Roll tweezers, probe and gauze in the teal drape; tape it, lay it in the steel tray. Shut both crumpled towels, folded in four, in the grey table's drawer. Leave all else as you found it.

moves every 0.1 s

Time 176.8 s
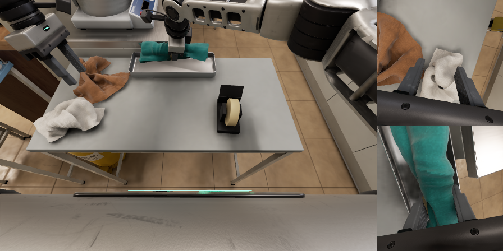C562 R488596370486590540500459591036e552533305 L426579323521596483501482402048e382526268 E500562

hold
R500502500
R500505500
R500509500e497501500
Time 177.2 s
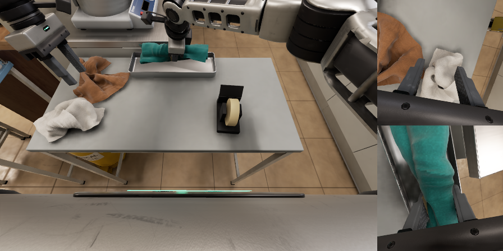C562 R488597370486591540499459591036e552534305 L426579323521596483501482402048e382526268 E500562

R499512501
R499513501
R500513501
R501513501
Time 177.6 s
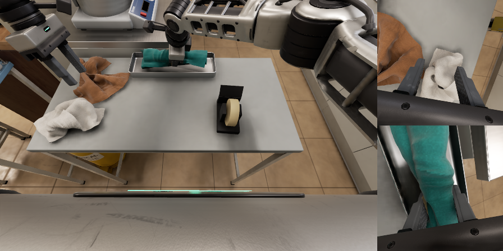C562 R488603370486590540500459591036e550537304 L426579323521596483501482402048e382526268 E500562

R501512501
R500510500
R499506501
R499503501
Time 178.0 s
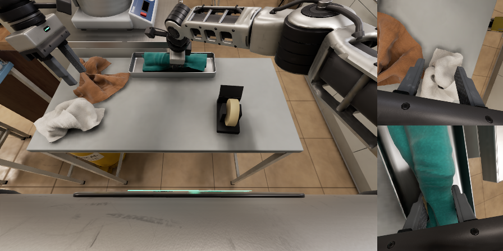C562 R488607371486590540499459591036e549539304 L426579323521596483501482402048e382526268 E500562

R500502500500501500500
hold
hold
hold
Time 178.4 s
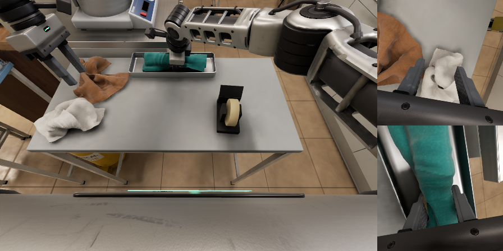C562 R488608371486590540500459591036e549540304 L426579323521596483501482402048e382526268 E500562

hold
R500501500
R500502500
R500503500
hold
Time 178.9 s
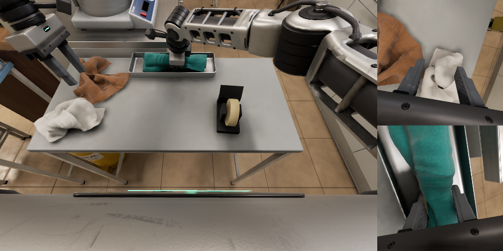C562 R488608371486590540500459591036e549540304 L426579323521596483501482402048e382526268 E500562

R500502500
R500502500
R500502500
R500503500
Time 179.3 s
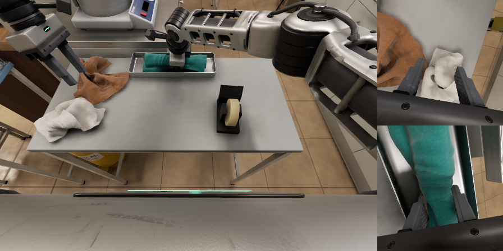C562 R488609371486590540500459591036e548540303 L426579323521596483501482402048e382526268 E500562

R500504500
R500500500
hold
hold
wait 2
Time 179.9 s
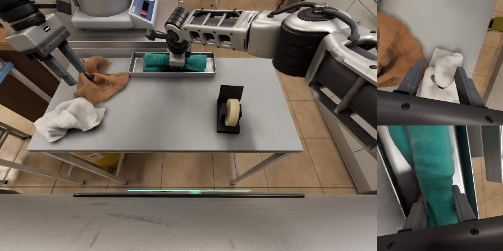C562 R488609371486591540500459591036e548540303 L426579323521596483501482402048e382526268 E500562

hold
R500500501500500500519
R500499501
R500501499
R500501499
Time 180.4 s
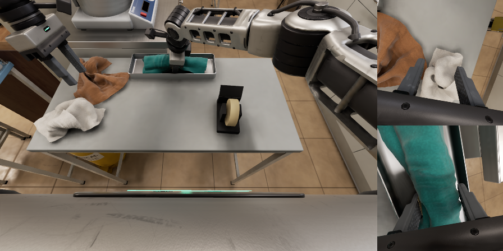C562 R488608371486590540500459591054e548540304 L426579323521596483501482402048e382526268 E500562

hold
hold
R500500499
hold
hold
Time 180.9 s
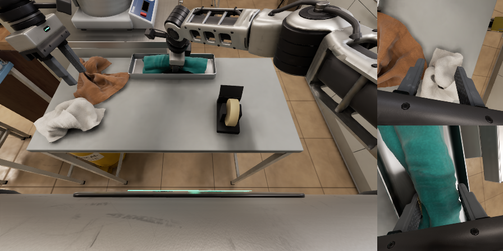C562 R488608371486591540500459591055e549540304 L426579323521596483501482402048e382526268 E500562

hold
R500498500
R501495499
R501491498
R501487496
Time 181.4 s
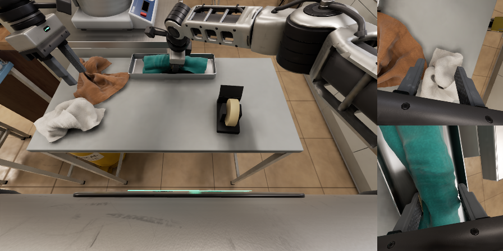C562 R488606370486591540500459591055e550539304 L426579323521596483501482402048e382526268 E500562

R501484494
R503484493
R503485492
R504485492
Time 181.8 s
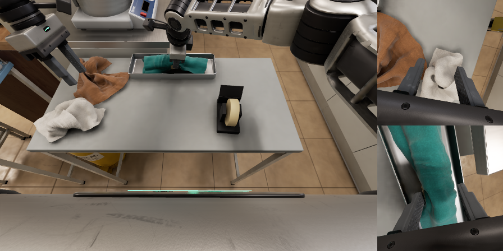C562 R489599367486590540500459591055e555535305 L426579323521596483501482402048e382526268 E500562

R504486490501499500500
R505487490502499500500
R505488490502499501500
R506488489502500501500
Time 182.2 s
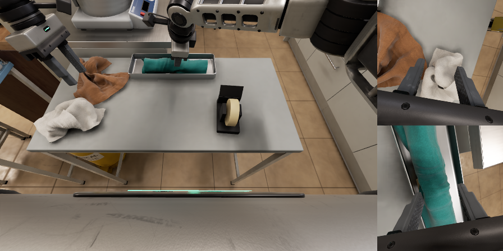C562 R491593363485589542499457590055e562531305 L426579323521596483501482402048e382526268 E500562

R508488488502500501500e517488499
R508490488502499501500
R508492488502499501500
R508494489
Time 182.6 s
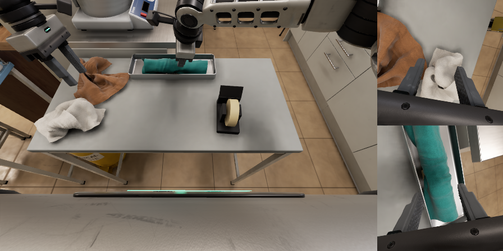C562 R494589357483587545500454589055e569527305 L426580323521596483501482402048e382526268 E500562

R506495492501500500500
R503497496
R501499498
hold
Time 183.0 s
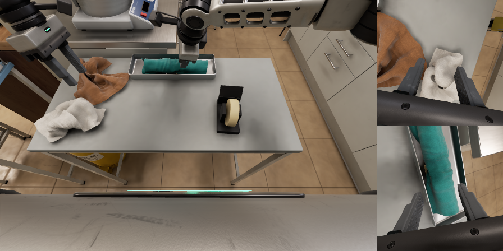C562 R496587355483587546500453588055e572526304 L426580323521596483501482402048e382526268 E500562

hold
R501499497500500501497 L503500502501500500514
R502499493 L506500504
R504498487501500500497 L512500507502500499500
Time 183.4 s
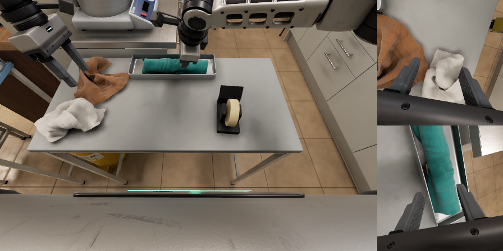C562 R497587353482587546500453588052e573526304 L428580324521596484501483401062e382526269 E500562

R505497481502500500500 L517500510503500498500
R506496476502500500497 L521501513504500498500
R506497471 L525501517505500498500
R506498469502500500497 L527501519506500498500
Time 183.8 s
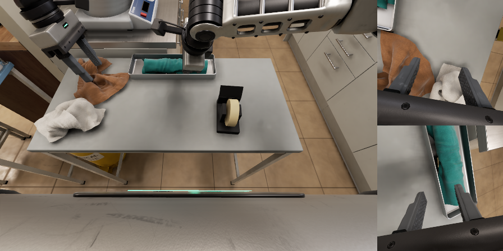C562 R499585343482586549500451587046e579525302 L437580330524596489500489401062e386527274 E500562

R506498469 L527502519506500498500
R504499470502500500497e506496498 L526502520506499498500
R502500471502500500500 L525502521506499498500
R501500471502500500497 L525502520505500498500
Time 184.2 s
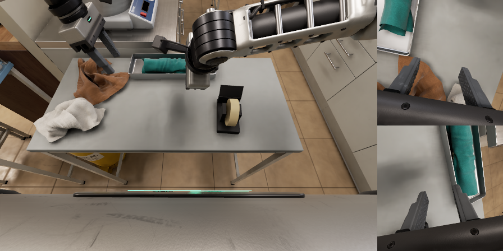C562 R501584329482584552500447585040e582524301 L449580339527596498501498400062e391528281 E500562

R500500472503500500500 L524503520505500499500e516499516
R498502473504500500497 L523506521505500499500
R497504474504500500500 L522508522504500499500
R497505475503500500497 L522510522504500499500
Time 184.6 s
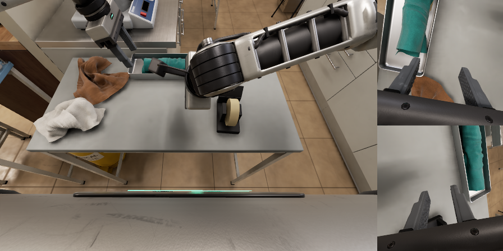C562 R501585317482580557500442582034e580526302 L459583348528596504500504400062e399529289 E500562

R496506475503500500500 L522511522505500499500
R494508476504500500497 L521513522505500499500
R493509477504500500500 L519513522504500499500
R493508481503500499497e477507504 L516512519503500499500
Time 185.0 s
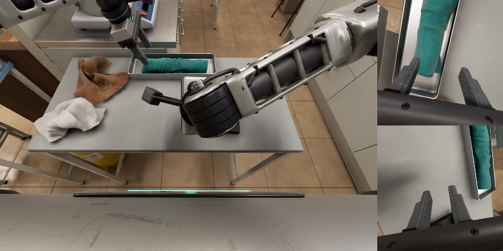C562 R498588306482577561500438578028e572531304 L468588358530595510500511401062e409532295 E500562

R494507485502500499500 L513510516503500499500
R496505490502500500497 L508507511
R498503494 L505504506502500499500
R499501497500500500497
